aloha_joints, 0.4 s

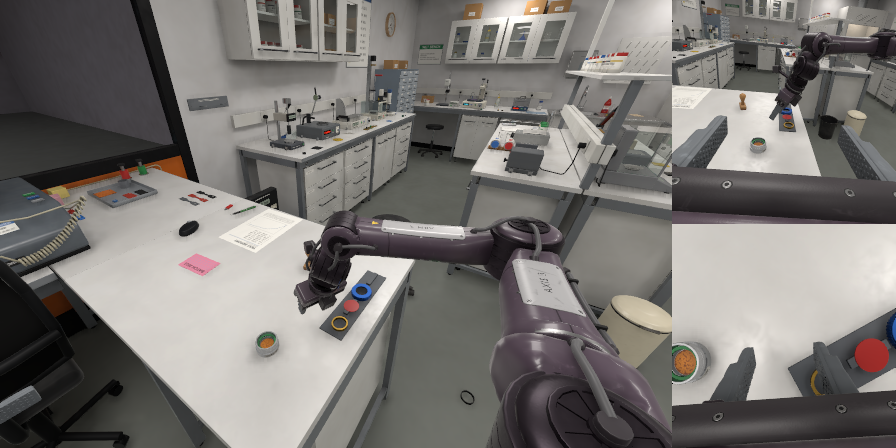R joints 84 68 -89 108 -69 -22 -47, 536 -326 79, 42 -7 -90, -12 -99 1, 57. L joints -5 59 9 131 -41 30 -116, 414 99 278, 25 -97 -7, -97 -25 2, 110. Torso joints 767. Base. Camera 124 -58 603, 66 -55 -51, -64 -77 0
[-0.087, 1.030, 0.159, 2.291, -0.717, 0.517, -2.020, 1.00, 1.474, 1.193, -1.546, 1.889, -1.208, -0.381, -0.824, 0.52, 0.767, 0.000, 0.000, 0.000]

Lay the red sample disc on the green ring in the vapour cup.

[-0.089, 1.030, 0.155, 2.288, -0.716, 0.517, -2.026, 1.00, 1.444, 1.426, -1.599, 1.908, -1.023, -0.423, -0.908, 0.52, 0.769, 0.000, 0.000, 0.000]
